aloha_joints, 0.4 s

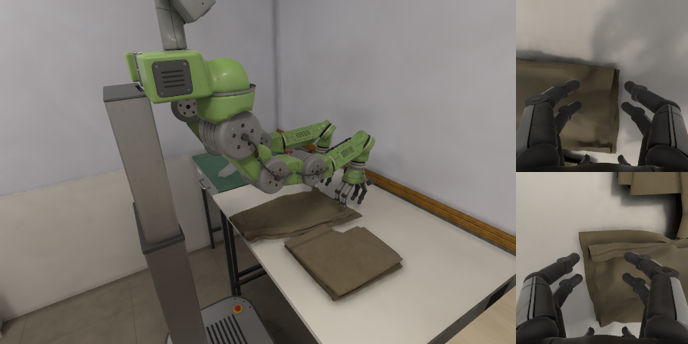R joints -10 35 28 34 49 -131 -122, 612 -95 62, -12 0 -99, -99 0 12, 64, tips 18 -40 147, 18 40 147, -18 40 147, -18 -40 147. L joints -10 29 39 28 136 128 -35, 602 95 63, -12 0 -99, 99 0 -12, 63, tips 18 40 147, 18 -40 147, -18 -40 147, -18 40 147. Torso joints 709. Base. Camera -130 -769 684, 40 80 -44, 88 -47 -6
[-0.182, 0.512, 0.679, 0.481, 2.366, 2.240, -0.613, 0.50, 0.018, 0.040, 0.147, 0.018, -0.040, 0.147, -0.018, -0.040, 0.147, -0.018, 0.040, 0.147, -0.180, 0.606, 0.488, 0.598, 0.852, -2.280, -2.126, 0.51, 0.018, -0.040, 0.147, 0.018, 0.040, 0.147, -0.018, 0.040, 0.147, -0.018, -0.040, 0.147, 0.709, 0.000, 0.000, 0.000]

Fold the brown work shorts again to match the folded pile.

[-0.187, 0.519, 0.671, 0.480, 2.369, 2.235, -0.606, 0.50, 0.018, 0.040, 0.147, 0.018, -0.040, 0.147, -0.018, -0.040, 0.147, -0.018, 0.040, 0.147, -0.176, 0.606, 0.488, 0.599, 0.852, -2.281, -2.129, 0.51, 0.018, -0.040, 0.147, 0.018, 0.040, 0.147, -0.018, 0.040, 0.147, -0.018, -0.040, 0.147, 0.709, 0.000, 0.000, 0.000]
